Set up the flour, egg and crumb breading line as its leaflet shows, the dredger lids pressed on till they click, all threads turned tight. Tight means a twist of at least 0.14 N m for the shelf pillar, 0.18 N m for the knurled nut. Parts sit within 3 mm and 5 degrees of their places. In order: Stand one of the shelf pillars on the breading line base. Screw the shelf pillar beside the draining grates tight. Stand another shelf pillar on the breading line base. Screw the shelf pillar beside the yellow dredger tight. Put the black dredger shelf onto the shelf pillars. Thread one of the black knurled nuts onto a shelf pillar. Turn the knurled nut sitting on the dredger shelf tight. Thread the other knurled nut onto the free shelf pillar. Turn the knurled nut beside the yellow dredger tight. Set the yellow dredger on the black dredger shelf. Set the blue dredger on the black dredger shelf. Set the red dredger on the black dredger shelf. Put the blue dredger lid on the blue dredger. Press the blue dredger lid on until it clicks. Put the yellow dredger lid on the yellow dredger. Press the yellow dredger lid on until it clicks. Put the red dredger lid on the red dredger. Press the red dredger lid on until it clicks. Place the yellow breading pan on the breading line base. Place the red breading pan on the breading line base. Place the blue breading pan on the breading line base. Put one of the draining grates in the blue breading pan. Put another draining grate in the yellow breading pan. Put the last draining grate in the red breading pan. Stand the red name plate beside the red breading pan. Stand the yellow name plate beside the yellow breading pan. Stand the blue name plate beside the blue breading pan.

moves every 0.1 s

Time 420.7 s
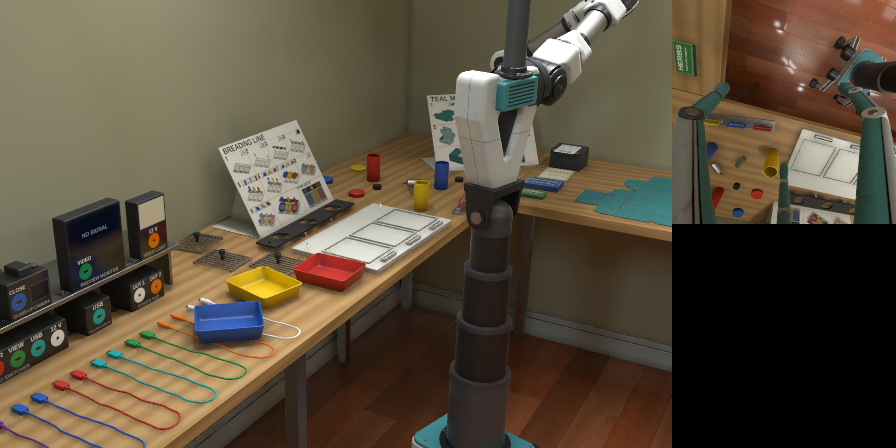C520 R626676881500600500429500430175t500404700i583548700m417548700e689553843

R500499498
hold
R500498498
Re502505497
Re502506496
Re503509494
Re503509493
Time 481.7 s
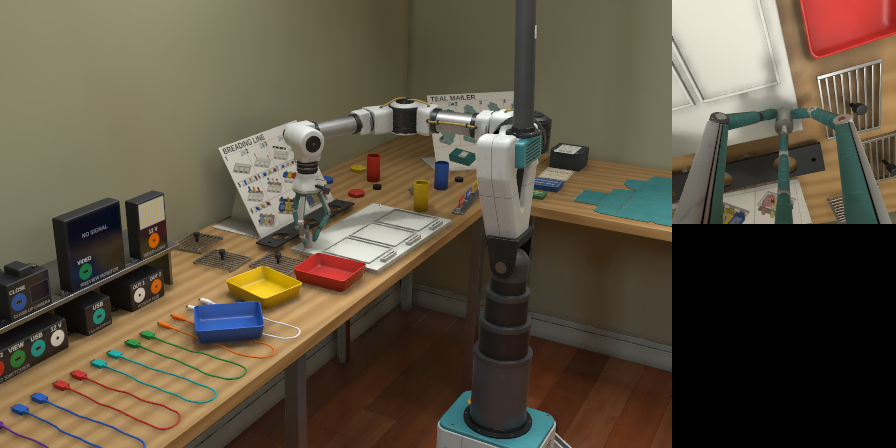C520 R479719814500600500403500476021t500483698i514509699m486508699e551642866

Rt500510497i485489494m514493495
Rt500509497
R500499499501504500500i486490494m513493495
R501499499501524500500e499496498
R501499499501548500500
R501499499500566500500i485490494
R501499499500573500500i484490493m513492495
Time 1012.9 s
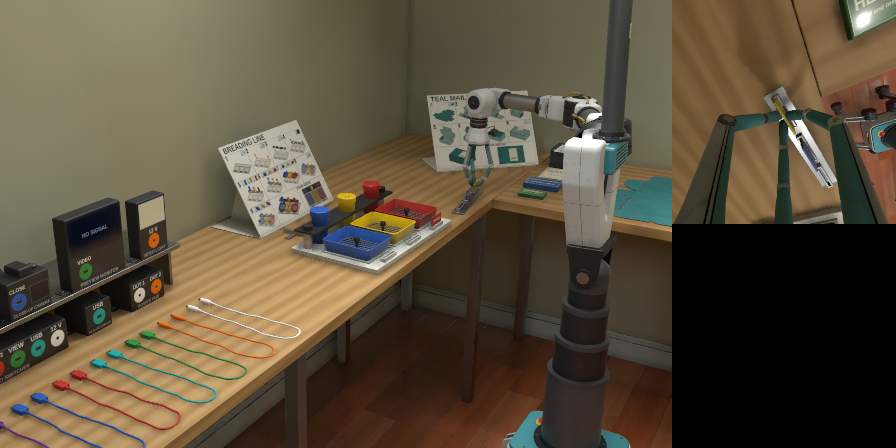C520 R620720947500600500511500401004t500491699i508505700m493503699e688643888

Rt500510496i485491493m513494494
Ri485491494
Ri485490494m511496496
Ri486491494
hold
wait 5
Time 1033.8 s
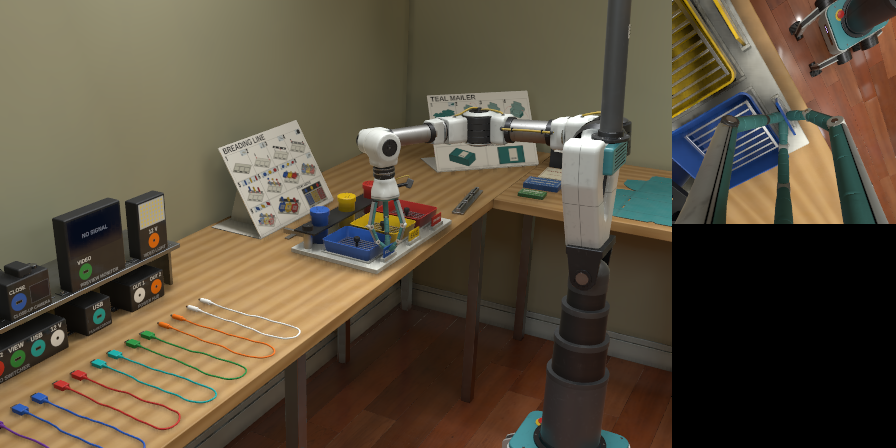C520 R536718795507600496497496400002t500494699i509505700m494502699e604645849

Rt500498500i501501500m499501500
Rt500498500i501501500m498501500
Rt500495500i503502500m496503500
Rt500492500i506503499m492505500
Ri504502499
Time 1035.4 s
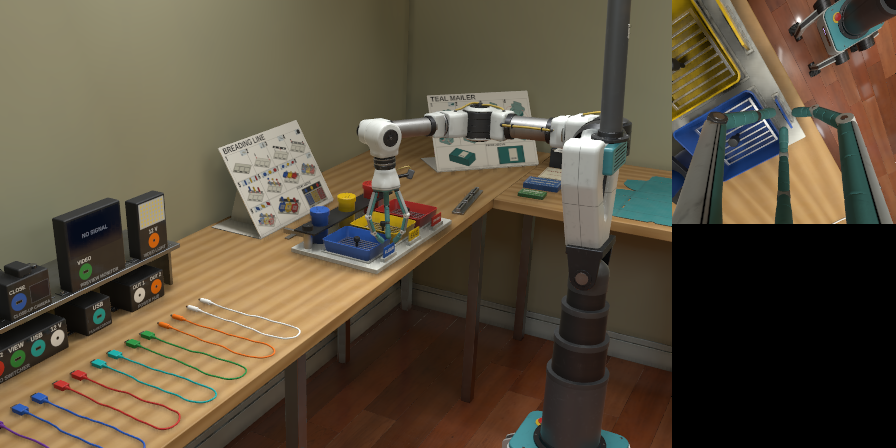C520 R536711795507600496497496400028t500479699i518510699m482510699e604642849

R513440490
R516444489
R515456489
R511468491
R507481494
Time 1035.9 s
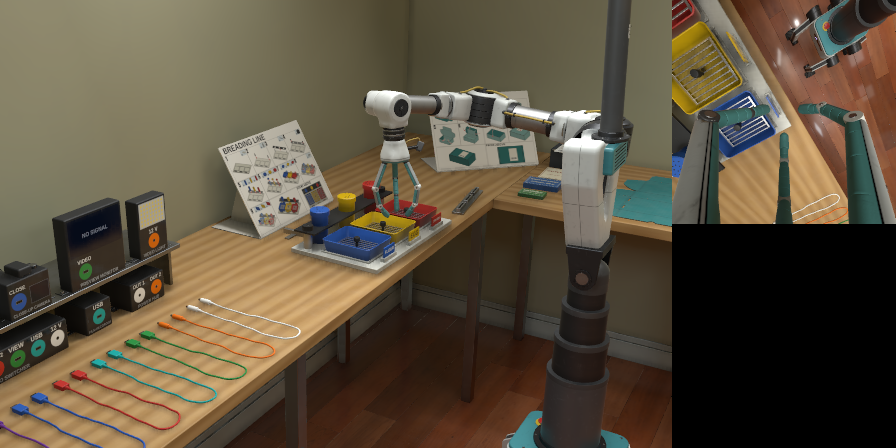C520 R542689791507600496497496400050t500469699i527516700m473516699e605631850

hold
hold
hold
R500499499
hold
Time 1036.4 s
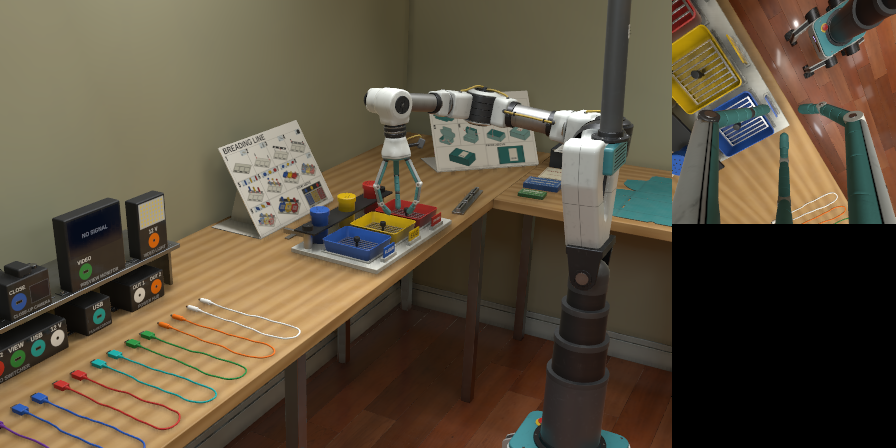C520 R542688791507600496497496400050t500469699i527516700m473516699e605630850

hold
hold
hold
hold
hold
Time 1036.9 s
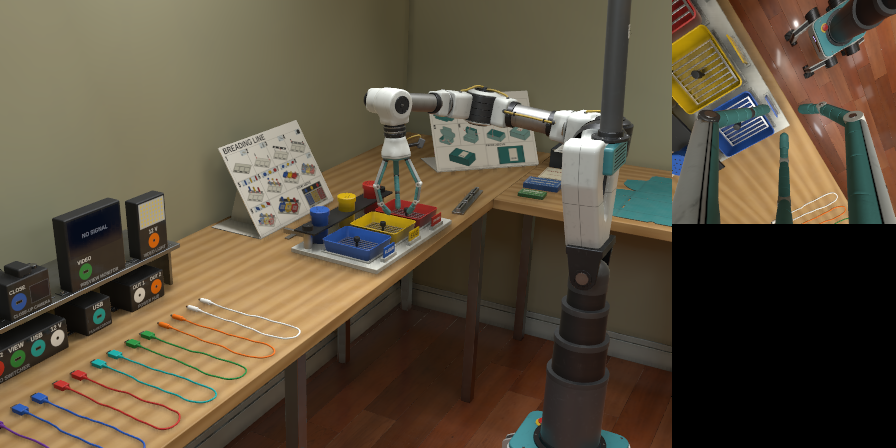C520 R542688791507600496497496400050t500469699i527516700m473516699e605630850

done
